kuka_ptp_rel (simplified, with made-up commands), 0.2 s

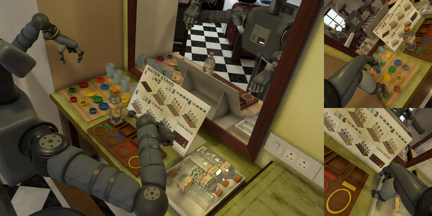R joints 84 74 -86 127 57 -69 59, 485 -281 121, 0 1 -100, 100 1 0, 24, tips 16 20 124, 15 74 125, 7 44 74, -10 40 66, -21 39 59. L joints 51 63 -9 120 84 -101 15, 447 317 278, 0 0 -100, -90 43 0, 53, tips 15 -13 124, 24 -80 125, 6 -81 125, -10 -40 66, -22 -39 60. Torso joints 646. Base. Camera -126 -820 966, 59 53 -62, 71 -70 7

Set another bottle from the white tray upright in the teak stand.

R: PTP_REL {A1 -2.63, A2 6.71, A3 -0.32, A4 -2.24, A5 1.28, A6 6.75, A7 -7.04}
R: GRIP(24.0)
L: PTP_REL {A1 0.10, A2 -0.05, A3 -0.08, A4 0.02, A5 -0.03, A6 -0.05, A7 0.06}
L: GRIP(52.4)
